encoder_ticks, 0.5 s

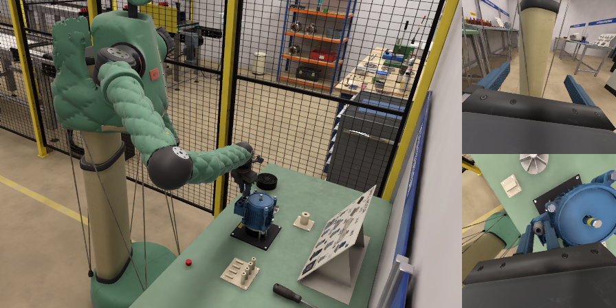R joints 72 53 -104 123 -120 61 -158, 585 -166 172, 12 18 -98, 82 -57 -1, 22. L joints -53 50 -14 99 122 -89 29, -27 354 -4, -38 -92 4, -92 37 -11, 110. Torso joints 910. Base. Camera 656 -1449 1036, -10 88 -47, 99 15 7
2862,2652,866,3446,677,2740,246,22,1448,2617,1889,3169,3436,1040,2377,110,910,0,0,2048

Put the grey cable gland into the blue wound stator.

2849,2650,862,3438,659,2728,247,1,1448,2617,1889,3169,3436,1040,2377,110,910,0,0,2048
